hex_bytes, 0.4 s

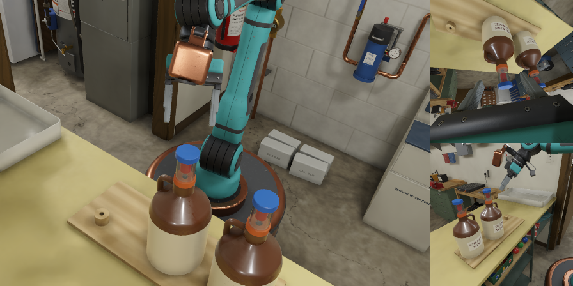R 14 466 663, 2 77 -64, 100 0 2, 78. Camera 1591, 8 61 78, 99 -14 0

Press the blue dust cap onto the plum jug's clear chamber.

done
